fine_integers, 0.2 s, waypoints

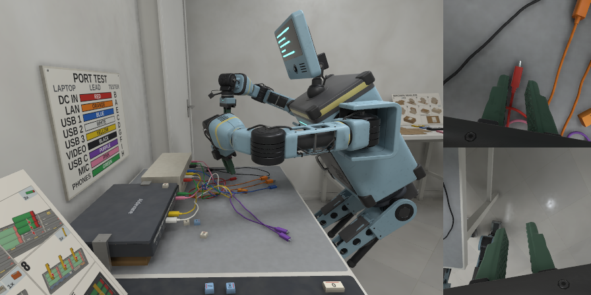R 511 -261 207, 3 2 -100, 35 -94 0, 23. L 501 63 46, -30 -16 -94, -50 87 1, 21. Base. Camera 513 1049 398, 2 -97 -25, -100 -2 -3
51127,-26056,20706,-30814,-5569,-522,2297,50130,6320,4627,7294,-27074,1186,2097,0,0,0

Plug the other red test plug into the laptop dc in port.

51121,-26053,20730,-30843,-5515,-631,2297,49295,5842,1371,7316,-27054,1233,2097,11,-44,1
